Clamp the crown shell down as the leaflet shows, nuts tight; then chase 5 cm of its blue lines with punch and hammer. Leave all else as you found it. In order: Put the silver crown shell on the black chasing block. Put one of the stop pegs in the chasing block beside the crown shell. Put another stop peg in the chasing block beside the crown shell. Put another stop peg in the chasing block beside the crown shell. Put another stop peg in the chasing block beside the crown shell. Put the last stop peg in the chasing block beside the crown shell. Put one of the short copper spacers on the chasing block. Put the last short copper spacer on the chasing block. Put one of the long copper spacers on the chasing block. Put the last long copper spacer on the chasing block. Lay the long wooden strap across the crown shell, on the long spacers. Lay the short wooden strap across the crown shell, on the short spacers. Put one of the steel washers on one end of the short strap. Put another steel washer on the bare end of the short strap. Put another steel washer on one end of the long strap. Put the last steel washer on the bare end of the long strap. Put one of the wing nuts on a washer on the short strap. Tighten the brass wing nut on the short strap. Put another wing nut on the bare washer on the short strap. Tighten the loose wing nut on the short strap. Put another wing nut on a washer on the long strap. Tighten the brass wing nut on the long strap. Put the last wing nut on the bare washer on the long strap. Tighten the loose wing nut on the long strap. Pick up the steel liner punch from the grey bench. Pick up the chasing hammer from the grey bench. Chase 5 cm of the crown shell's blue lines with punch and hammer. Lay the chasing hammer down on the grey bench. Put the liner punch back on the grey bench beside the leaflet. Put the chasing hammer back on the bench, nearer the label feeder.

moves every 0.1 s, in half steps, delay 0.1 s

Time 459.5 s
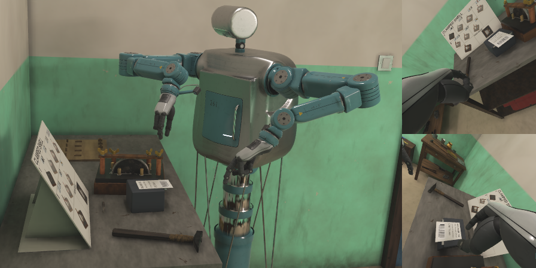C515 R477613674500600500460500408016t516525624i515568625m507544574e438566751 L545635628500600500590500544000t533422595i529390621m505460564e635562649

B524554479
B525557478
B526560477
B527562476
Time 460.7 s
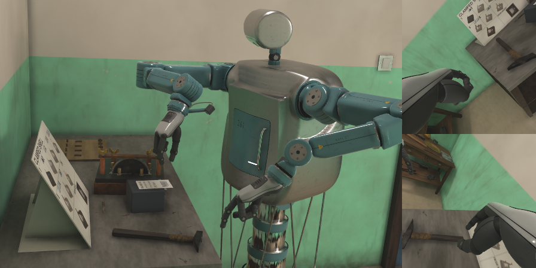C515 R484613603500600500440500420016t516525624i515568625m507544574e462566691 L540635543500600500597500522000t533422595i529390621m505460564e632562548

B523553480
B521549481
R501500503 B519545483
B517541484
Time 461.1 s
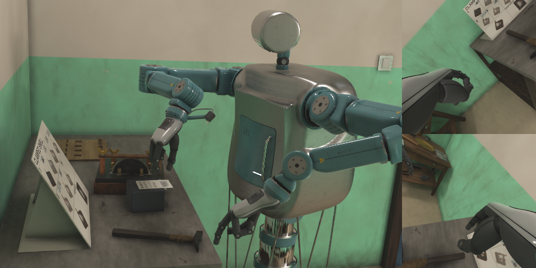C515 R483613585500600500436500423016t516525624i515568625m507544574e467566671 L535635523500600500599500517000t533422595i529390621m505460564e627562519

B515536486
B513530489
B511525491
B508519493
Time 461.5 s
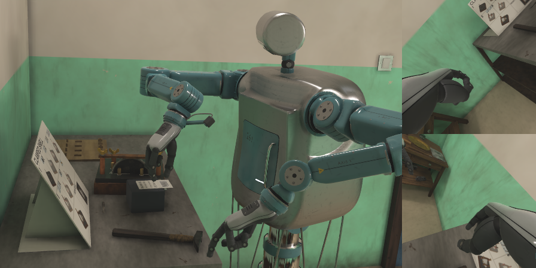C515 R482613572500600500433500426016t516525624i515568625m507544574e469566658 L531635507500600500599500513000t533422595i529390621m505460564e623562499

B505513495
B503506497
hold
hold
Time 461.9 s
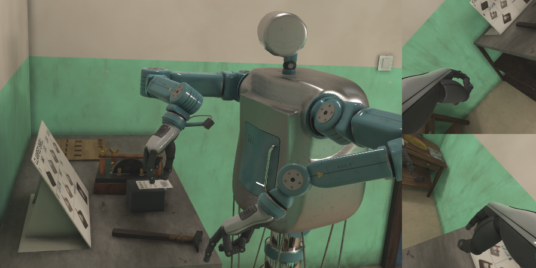C515 R481613567500600500432500427016t516525624i515568625m507544574e470566653 L529635501500600500599500511000t533422595i529390621m505460564e621562491

hold
hold
hold
hold
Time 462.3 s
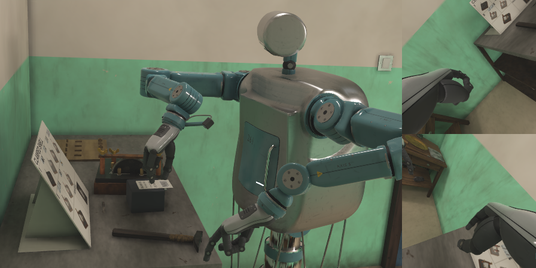C515 R481613567500600500432500427016t516525624i515568625m507544574e470566654 L529635501500600500599500511000t533422595i529390621m505460564e621562492

hold
Rt500499500i500502500
Rt499491502i499511502
Rt499478502i499524502
Rt500469499i500531498
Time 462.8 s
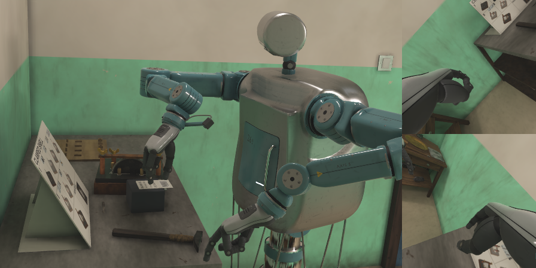C515 R481613567500600500432500427026t515519626i515576627m507544574e470566654 L529635501500600500599500511000t533422595i529390621m505460564e621562492

Rt500473497i501524496
hold
Rt500493498
hold
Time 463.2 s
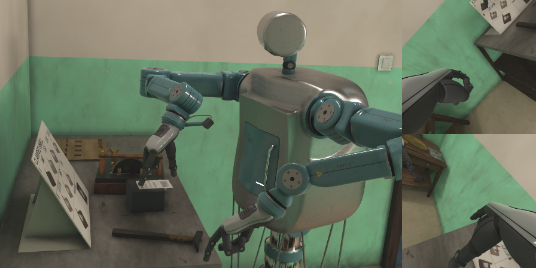C515 R481613567500600500432500427069t515490624i515605624m507544574e470566654 L529635501500600500599500511000t533422595i529390621m505460564e621562492

hold
R491508514500504500500t500509501i500495501
R478518533500508500500t500515501i500489501
R464528553500512500500t500514499i500488501
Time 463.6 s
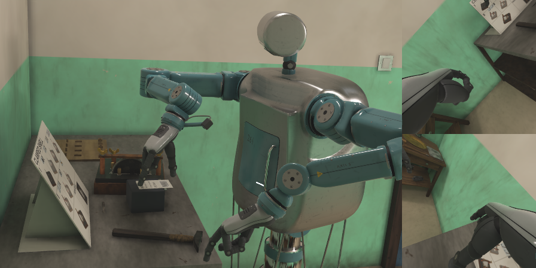C515 R480614569500600500430500428064t515494624i515602625m507544574e469566654 L529635501500600500599500511000t533422595i529390621m505460564e621562492

R455536567500516500500t500512493i500487495
R450542576500518500500t501512485i500487487
R449544580500518500500t501510485i501488483e498518578
R448542581500518500500t501509489i501490488e503514577
